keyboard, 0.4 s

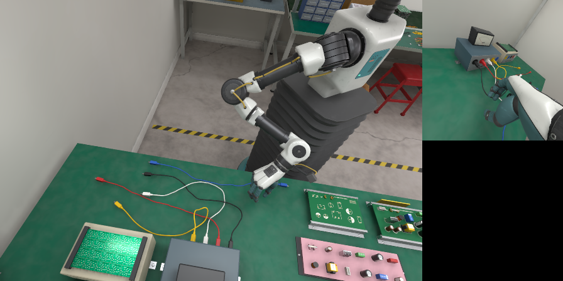R 245 762 346, -4 98 -21, -92 -12 -38, 28, tips 15 25 124, 24 69 125, 6 68 125, -10 40 66, -21 39 60. Base. Camera 870, 6 78 62, 100 -8 0

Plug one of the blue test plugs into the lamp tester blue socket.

> d35 f7 w34 q16 l1
